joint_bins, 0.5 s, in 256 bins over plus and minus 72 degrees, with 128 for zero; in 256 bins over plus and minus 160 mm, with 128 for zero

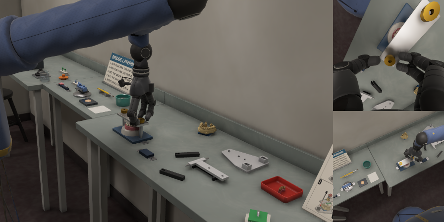R joints 116 38 -114 125 -72 11 139, 617 -160 897, 0 0 -100, 80 59 0, 39, tips 0 -31 158, 15 32 159, -15 30 160. Torso joints 587. Camera -22 -1300 1413, 52 78 -34, 84 -54 4

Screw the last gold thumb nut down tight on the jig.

138 127 124 129 131 135 129 96 128 119 137 128 134 135 128 134 136 128
